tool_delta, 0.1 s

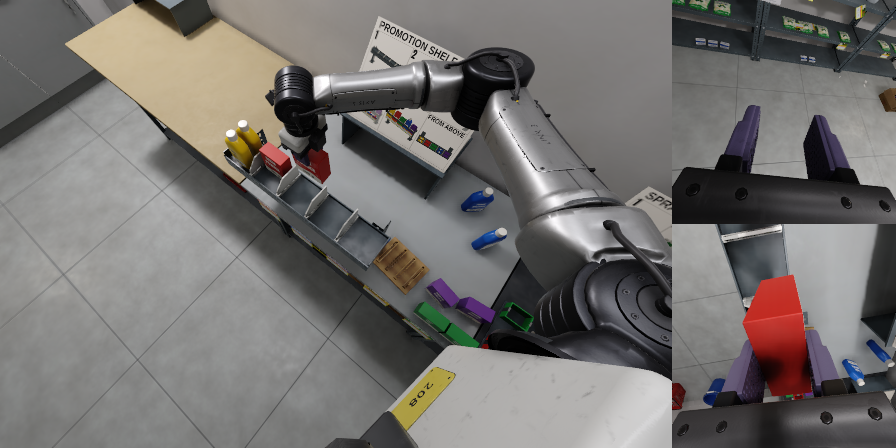R -64 541 395, 5 100 7, 60 -8 80, 40. L -560 516 -568, -71 46 -53, -64 -13 75, 44. Base. Head -40 69. Camera 1798, 0 93 36, 100 0 0

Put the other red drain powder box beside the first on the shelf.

R551480487498501502490 L500500500 B500500500 E500500
